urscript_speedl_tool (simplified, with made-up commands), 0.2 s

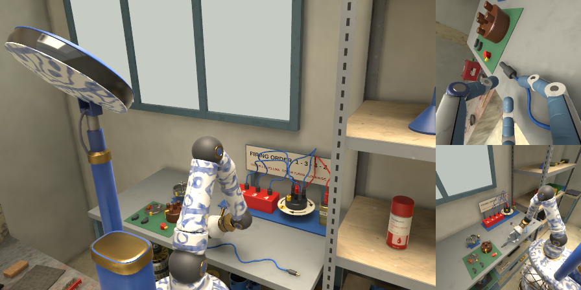R -117 829 1200, -66 54 52, 42 84 -33, 36, tips 0 -26 147, 23 13 147, -23 13 147. Base. Camera 879, -2 36 93, 100 5 0

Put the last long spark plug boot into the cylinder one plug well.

speedl(in_tool([0.009, 0.000, 0.061, -0.11, -0.12, -0.09]), a=5)
rq_move(190)
set_thumb([0.000, 0.000, 0.000])
set_index([0.000, 0.000, 0.000])
set_middle([0.000, 0.000, 0.000])
set_base([0.000, 0.000, 0.00])
